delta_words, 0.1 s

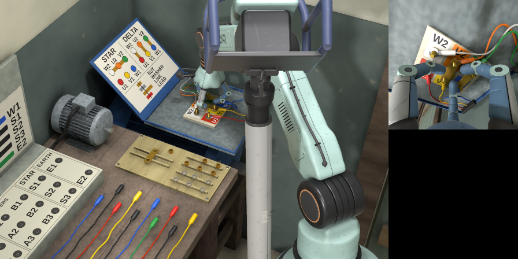R 63 1318 1564, -1 100 1, 44 0 90, 32, tips 0 -24 133, 21 12 133, -21 12 132. Base. Camera 1344, 1 67 74, 100 -2 0

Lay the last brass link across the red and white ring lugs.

R up 6t500501500i500500500m500499500
